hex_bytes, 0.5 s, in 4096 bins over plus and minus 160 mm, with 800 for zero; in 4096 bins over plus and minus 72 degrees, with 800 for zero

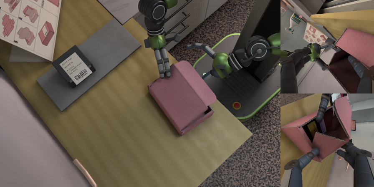R -4 1009 401, 17 42 -89, 10 -91 -41, 46, tips 0 -29 144, 12 36 148, -12 33 146. L 89 1007 442, -95 21 25, -11 51 -85, 98, tips 0 64 143, 12 -52 147, -12 -51 147. Base. Camera 1996, -8 95 31, 100 9 0

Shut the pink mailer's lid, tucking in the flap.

8018028098008008009168007B880A8007DF7FB8008008008646EC7168008008004BA80071F830800800800800800800800800800
